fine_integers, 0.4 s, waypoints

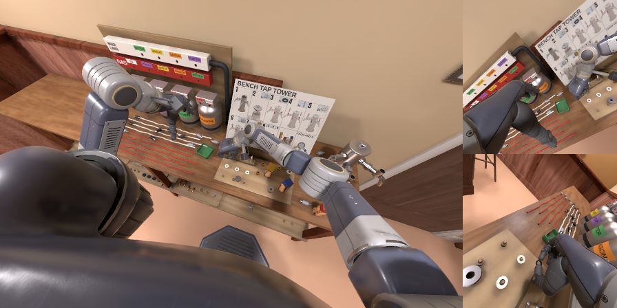R 476 182 823, 0 0 -100, -21 98 -1, 3, tips 18 33 106, 19 59 108, 6 44 69, -10 40 61, -21 39 56. L 382 296 1130, 0 0 -100, -100 0 0, 96, tips 15 12 123, 21 -106 124, 4 -106 125, -13 -107 122, -28 -104 102. Base. Camera 99 26 1507, 50 18 -85, 33 -94 0
47561,18177,82348,-3331,31194,-77,319,1826,3307,10643,1876,5860,10802,634,4392,6870,-961,4015,6136,-2102,3932,5591,38200,29632,113028,22182,-22197,3,9600,1504,1198,12309,2111,-10565,12424,400,-10619,12530,-1254,-10690,12154,-2814,-10437,10222,0,0,0

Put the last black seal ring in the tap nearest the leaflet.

48354,10238,90301,-1867,31336,0,0,1805,3581,10501,1905,5568,10688,632,4388,6729,-961,4117,5980,-2078,4030,5425,38182,29602,113043,22198,-22207,-25,9600,1504,1198,12309,2111,-10565,12424,400,-10619,12530,-1254,-10690,12154,-2815,-10437,10222,-4,22,2
